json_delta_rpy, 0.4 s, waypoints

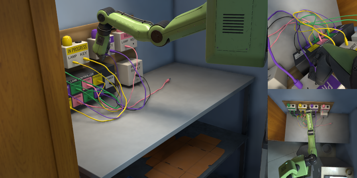R 718 -322 1044, 32 -69 -65, 17 71 -68, 1, tips 17 35 107, 19 56 107, 6 45 65, -10 43 57. Base. Camera -114 998 1455, 43 -83 -36, -90 -44 -6

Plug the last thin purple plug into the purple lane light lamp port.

{"arm": {"position": {"x": 5.9, "y": -0.8, "z": 0.6}, "rotation": {"roll": -0.7, "pitch": -0.2, "yaw": -0.2}, "grip": 0.00, "thumb": {"thumb_x": 2.2, "thumb_y": 18.5, "thumb_z": -11.0}, "index": {"index_x": 3.6, "index_y": -16.1, "index_z": -11.2}, "middle": {"middle_x": 0.0, "middle_y": 0.0, "middle_z": -0.2}, "ring": {"ring_x": 0.0, "ring_y": -0.4, "ring_z": 0.3}}}
